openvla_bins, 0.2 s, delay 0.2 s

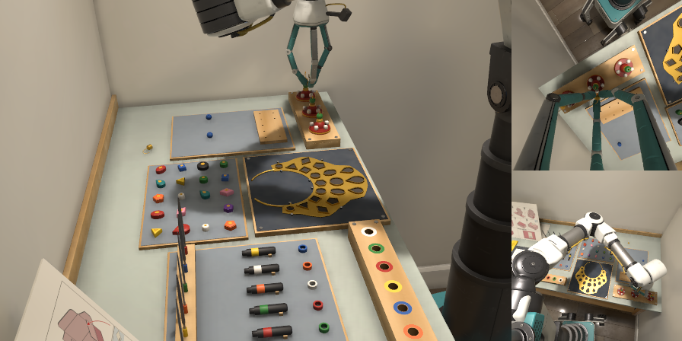R 132 -216 1385, 4 85 52, -81 33 -49, 7, tips 0 -8 198, 9 5 199, -9 5 199. Base. Camera 658, -4 -85 -53

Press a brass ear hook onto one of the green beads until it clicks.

128 128 128 128 128 128 0 128 128 128 128 128 128 128 128 128 128 128 128
